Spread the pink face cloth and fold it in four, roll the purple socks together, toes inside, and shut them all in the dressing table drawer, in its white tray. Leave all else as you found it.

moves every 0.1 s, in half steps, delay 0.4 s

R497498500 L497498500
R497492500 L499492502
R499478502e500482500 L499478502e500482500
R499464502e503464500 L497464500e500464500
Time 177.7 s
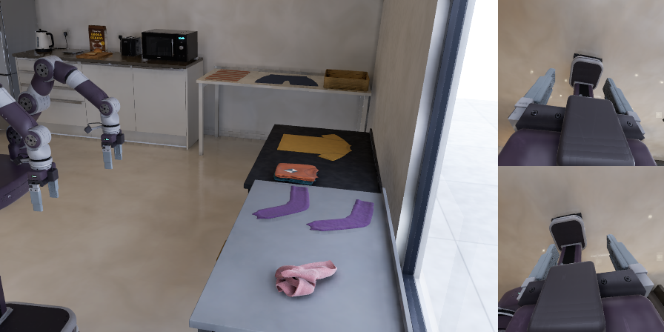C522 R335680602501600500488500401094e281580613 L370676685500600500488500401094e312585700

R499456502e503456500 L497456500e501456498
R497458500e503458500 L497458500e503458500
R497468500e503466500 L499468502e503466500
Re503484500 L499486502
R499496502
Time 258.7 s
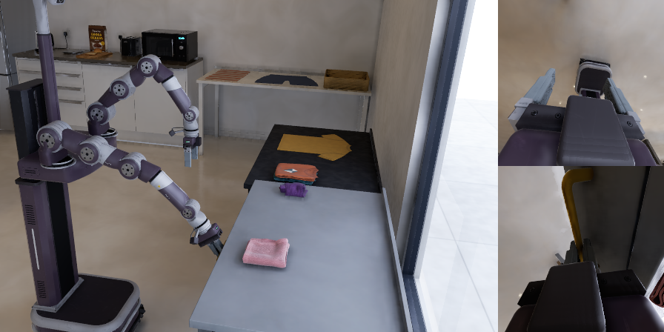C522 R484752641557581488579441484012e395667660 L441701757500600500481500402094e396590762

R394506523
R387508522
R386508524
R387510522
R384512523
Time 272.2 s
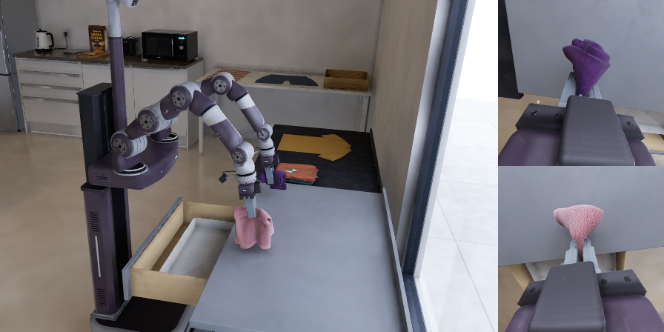C522 R509691612520598497482500402013e448593637 L533710728518598497480500402022e476603740

hold
hold
hold
hold
hold
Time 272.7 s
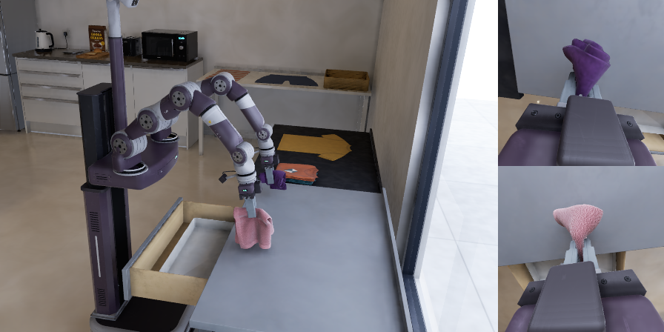C522 R509691612520598497482500402013e448593637 L533710728518598497480500402022e476603740

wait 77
R488498508499500502500 L484500494499500502500
R475498521 L463500488
R458496535499500504500 L438500477500500503500
R443496546500500506500 L419500469502500504500
R436498554500502506500 L407502464500500506500
R434498557502502507500 L400504460500500506500
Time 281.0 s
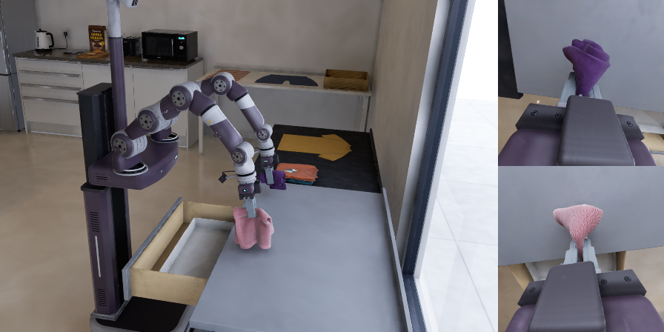C522 R508691613519598497482500402013e447593638 L532711727518598496480500402022e475602740

R434500557501502508500 L399504459502500507500
R432502555501500508500 L399504459501500508500
R432506553502500507500 L401508459501500508500
R429516550502500510500 L401512456499500507500
R431528541502502510500 L402518454499500507500
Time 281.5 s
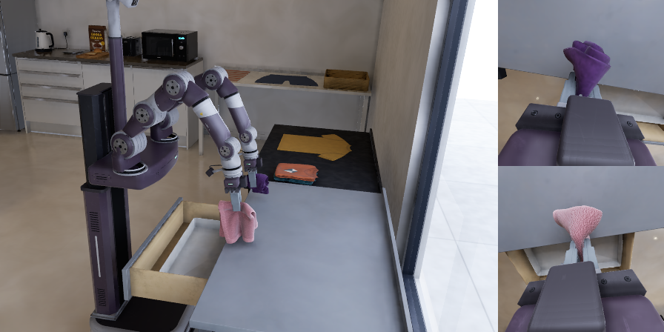C522 R494691625515599497481500402013e441584644 L511712718515599497480500402022e467596733

R435542537502500510500 L408524454501500508500
R447558531502500507500 L424534457
R462570523500500506500 L446542462498500506500
R477584518 L467552467496500505500
R491592511 L483560473495500503500
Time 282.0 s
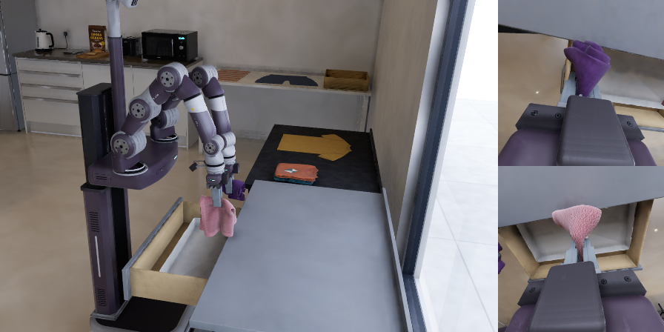C522 R475695638508600498480500402013e436580650 L485714706509600498480500402022e457593723

R497586497497500500500 L491558477493500502500
R495574488 L494554482492500501500
R491568474494500500500 L494554482490500499500
R487566450490500499500 L494560482487502502500
R481566432486500501500 L493560484485502503500
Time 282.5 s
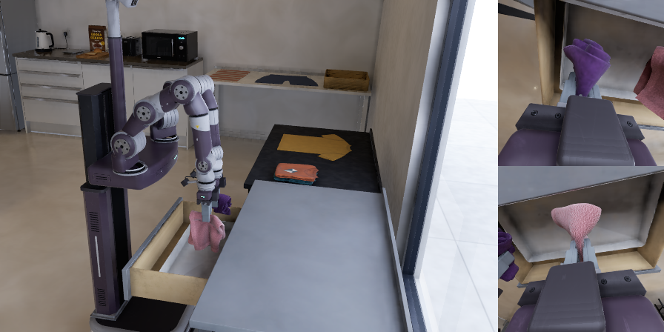C522 R467717644503600499480500402013e449593649 L472727696504600497480498402021e456602711

R483566421485502503500 L494558485485500503500
R485560419485502503500 L499552486485500503500
R485552422485500503500 L500546487485502503500
R485542430486500501500 L498540490487502502500
R486532439486500501500 L496532492490500502500
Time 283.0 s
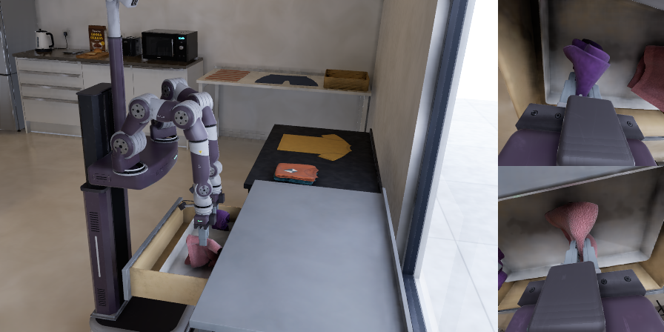C522 R464737633502600494481494402013e447613643 L471744691503599489480489403021e453621713

R489524451487500502500e487526494 L498524493492500501500e499530507
R494516464 L498518496
R498508477494500500528 L500508500496500499540
R498498490 L500496503497500500540
R497494497 L499492504499500502524e507492498
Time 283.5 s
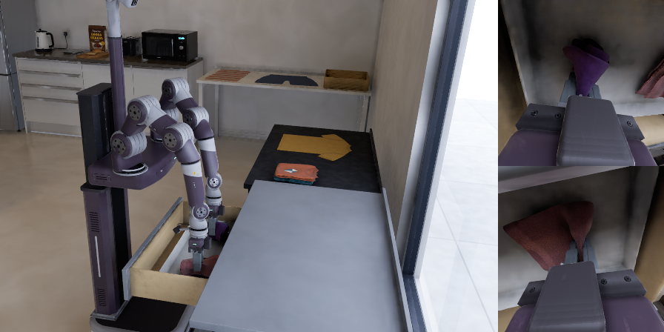C522 R460752614500599483480483403012e440630635 L470756688500598478480479404021e449637720

R498494499 L499492504
R500490500 L499490504
R500484503500500500500 L499482504501500498500
R500468506503500500500 L501464508504500498500
R501450508507500498500 L501442514507500498500
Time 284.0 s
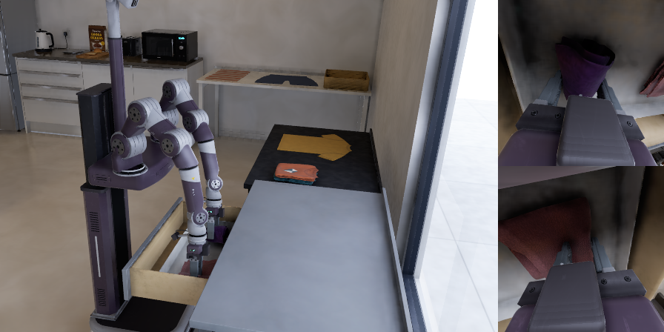C522 R459754608500598479480479404040e439633634 L470758688500597475480476405066e449639721

R501436517511500499500 L502426520510500498500
R504426529514500499500 L504418527514498499500
R504424545513500500500 L503418534516498500500
R505428562512500502500 L503424539514500502500
R502432575510500503500 L505430544513500503500
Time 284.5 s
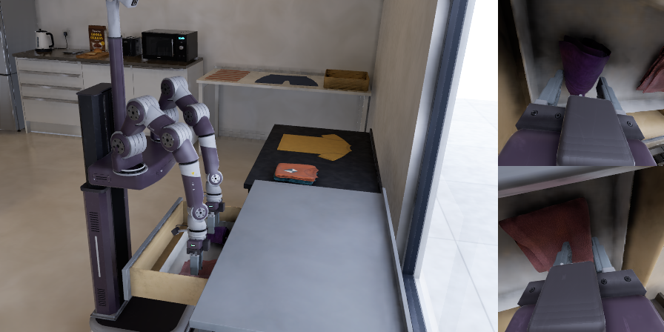C522 R460748609500598481480482404040e440626633 L471750689501598478479478405066e450630720

R503434581510500503500 L505434546514500502500
R503436581510500503500 L503434547513500500500
R502440578510500503500 L502438544512500502500
R502446569510500503500 L502446538512500502500
R500462550507500504500 L502462528510500501500
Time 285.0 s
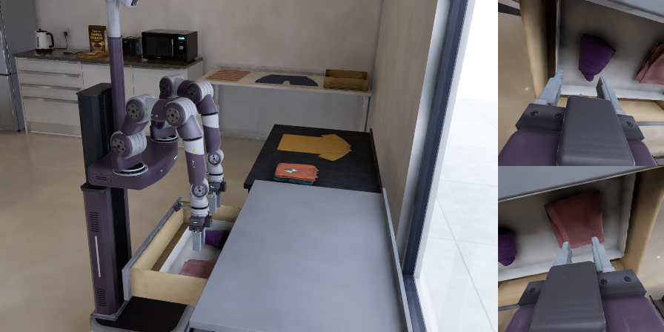C522 R461728622500600492480492402040e444605636 L472729698501599489480490403066e454606718

R501478530506500502500e496488515 L501476517e500480506
R501490514
L499498502
hold
hold
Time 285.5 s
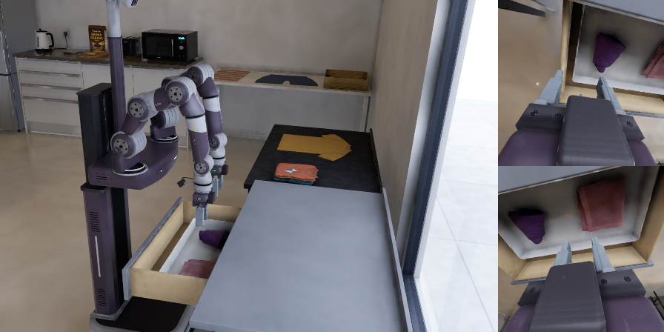C522 R462714640497600499480498402040e443591647 L473714708500600499480499402066e454591722

B498500500
L499498502 B489500500
B476500501
B463499501
B453499501
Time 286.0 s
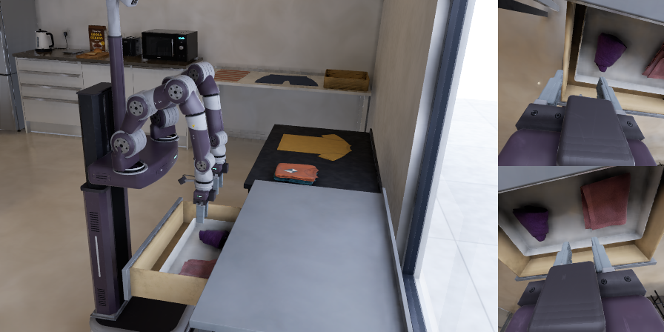C522 R462713642497600501480500402040e443590648 L473713708500600500480500402066e454590722

R494496500 B445499501
B440499501
B439498501
B438498501
B442499501
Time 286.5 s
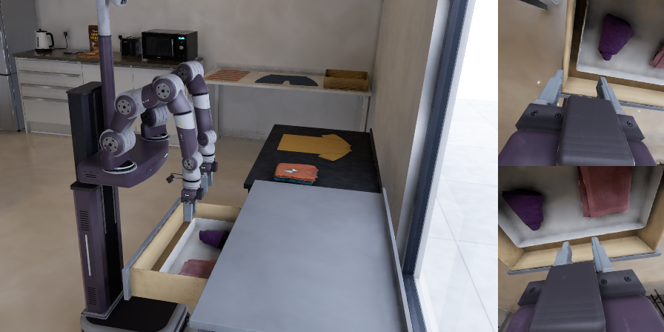C522 R448712645496600501481500402040e428590651 L458713711500600500480500402066e439589725

B450499501
B459499501
B471499501
B484500501
hold
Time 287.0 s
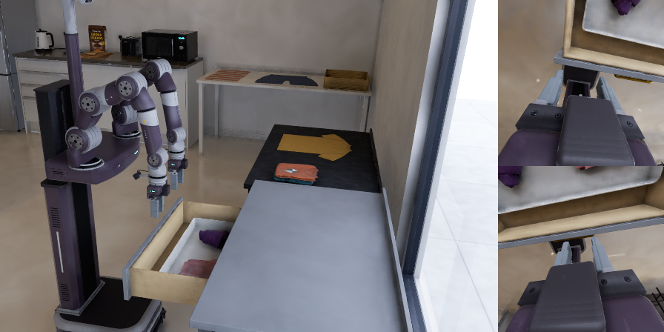C522 R415712651497600501481500402040e396590657 L426713717500600500481500402066e407590731

hold
hold
hold
hold
R491510508500500500470
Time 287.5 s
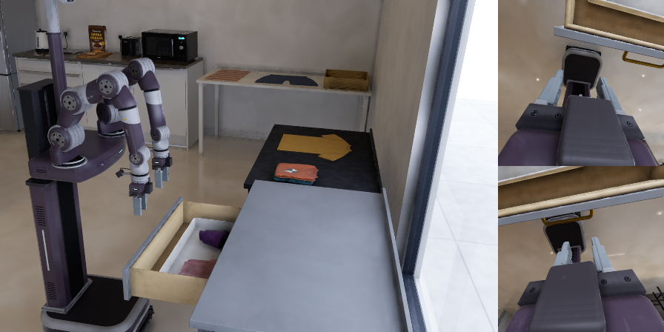C522 R402712654497600501481500402040e383590660 L412713720500600500481500402066e394590734

R488528514500500500460
R486554522
R485572527500502500500
R493582520
R507584511
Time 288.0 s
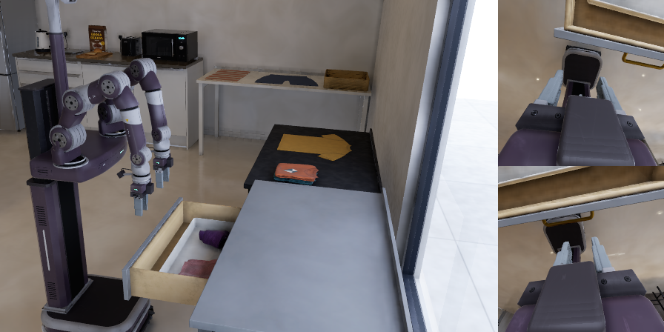C522 R402713654496600501481500402036e384591660 L413713720500600500481500402066e394590734

R523570501
R535552496
R550526490498500493500
R566508487496500489500
R582500483497500485500
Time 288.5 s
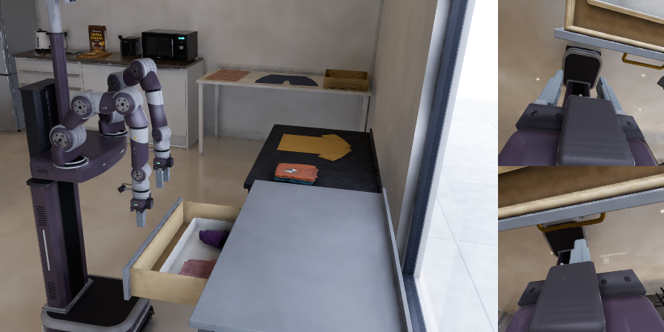C522 R401733659496600501480500402000e395607661 L413713720500600500481500402066e394590734

R613498478495500478500
R620498475495500478500
R624498477495500475500
R621496477495500472500
R619494477495500472500
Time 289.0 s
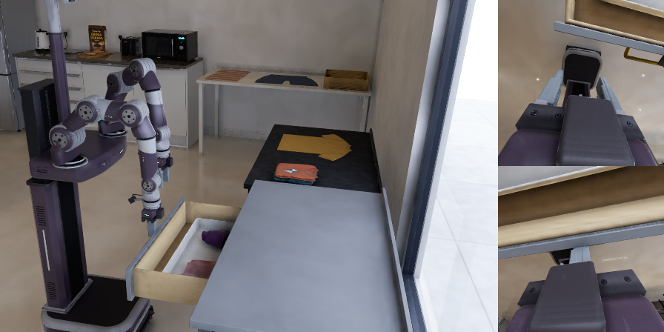C522 R414741656501600500480500402000e400617660 L412713720500600500481500402066e394590734

R617492479495498475500
R620492478495498475500
R622490480495500472500
R616490480495500472500
R606488482495500475500
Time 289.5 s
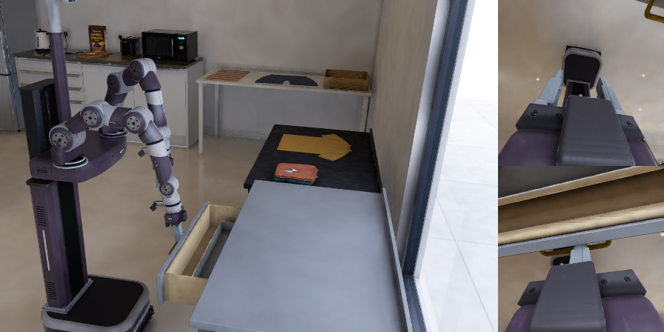C522 R443741650519598496480500402000e403623659 L413713720500600500481500402066e394590734

R591488485495500478500
R574488489495498481500
R556488492496498486500
R545488496498500487500
R539488497
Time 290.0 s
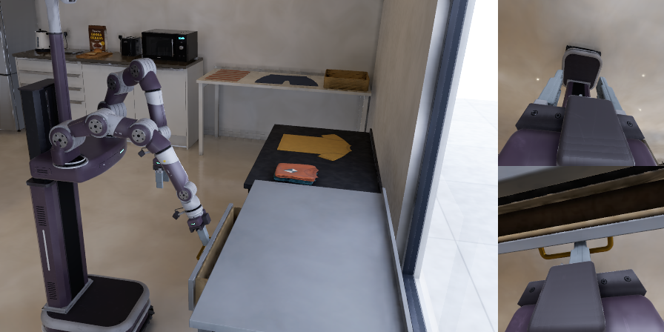C522 R470742645536593493480500402000e407634658 L413713720500600500481500402066e394590734

R537488497498498490500
R531488497
R528488498
R527488499
R527488499
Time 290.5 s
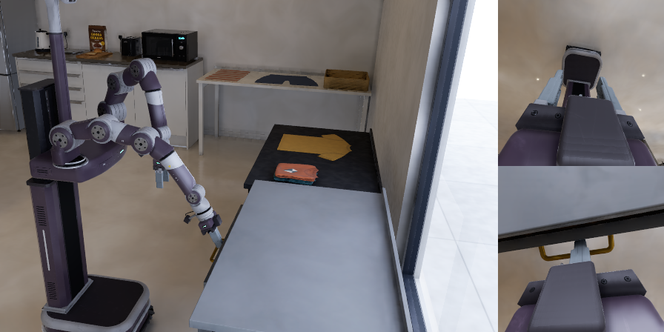C522 R481741642543590491480500402000e409641658 L413713720500600500481500402066e394590734

R527488499500500494500
R524488499
R521488500
hold
hold
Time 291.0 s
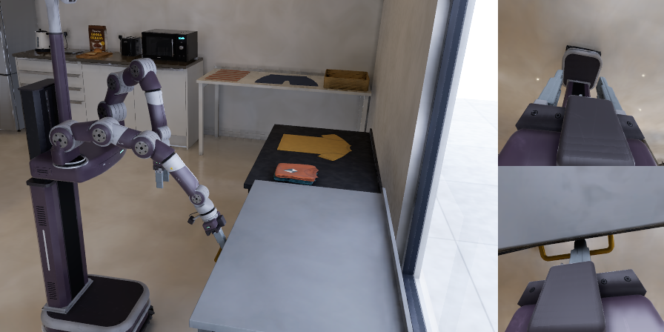C522 R485741642544589491480500402000e409645658 L413713720500600500481500402066e394590734

hold
hold
R499484504
R479478509500500497516
R446476515500500503500
R419470518502500507540
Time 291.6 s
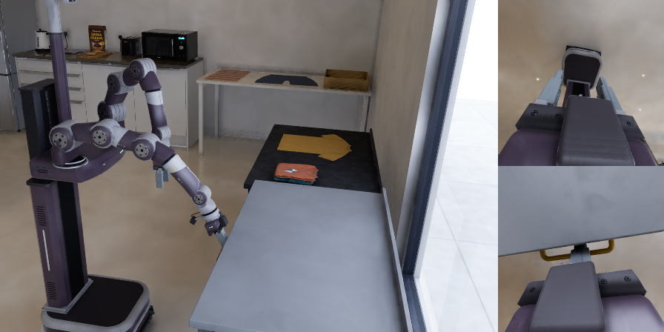C522 R487741641544589491480500402000e409647658 L413713720500600500481500402066e394590734

R408460519501500508531
R405454520501500508536
R407450521502498510500
R410448521502500510518
R414448519502500510500
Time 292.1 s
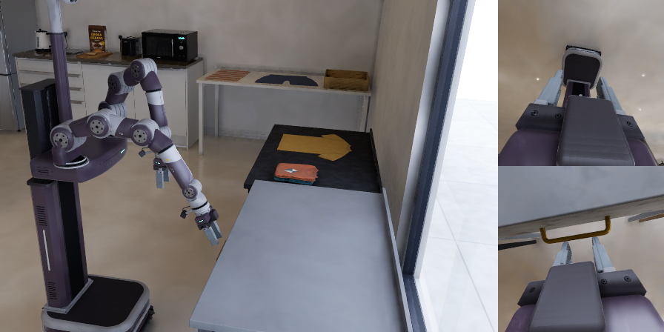C522 R475736644543590491480500402047e407633659 L413713720500600500481500402066e394590734

R419452518501500508500
R436462514502500507500
R457476511500500506500e474472507 Le501500498
R479488506
hold
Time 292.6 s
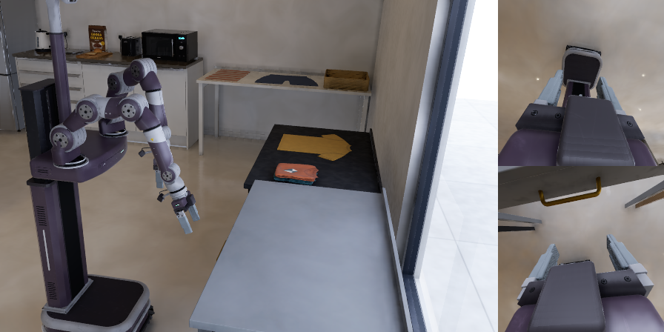C522 R451722649537593492480500402094e398611660 L413713720500600500481500402066e394590734

hold
hold
R496496502
hold
hold
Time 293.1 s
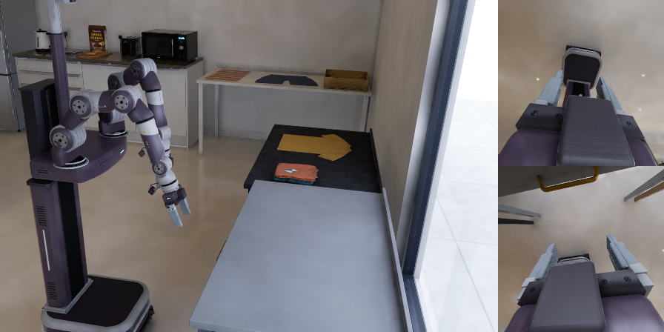C522 R443718650534594493481500402094e393603661 L413713720500600500481500402066e394590734

hold
hold
hold
hold
hold
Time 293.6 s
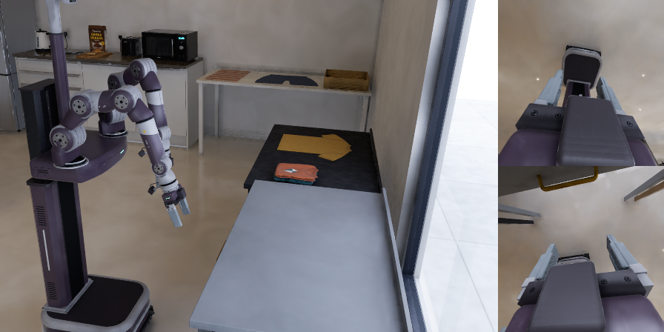C522 R443718651534594493480500402094e392603661 L413713720500600500481500402066e394590734

hold
hold
hold
hold
hold
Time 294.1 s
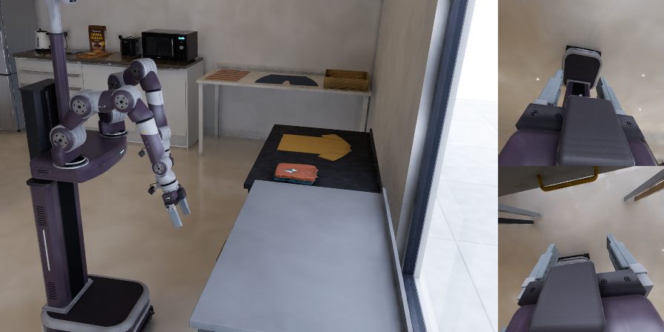C522 R443718651534594493480500402094e392603661 L413713720500600500481500402066e394590734

done
